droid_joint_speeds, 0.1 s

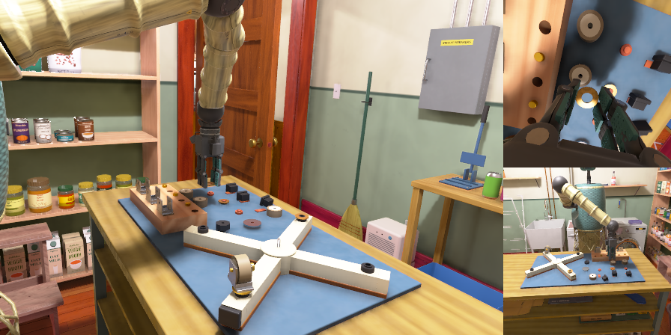R joints 113 5 48 92 -63 -53 -21, 733 118 103, 1 0 -100, 100 0 1, 34. Torso joints 742. Base. Camera 205 -921 449, 54 81 -25, 84 -54 5

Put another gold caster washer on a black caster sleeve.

[0.25, 0.34, -0.16, 0.57, -0.13, 0.17, 0.11, 1.00, -0.025, 0.000, 0.000, 0.00]
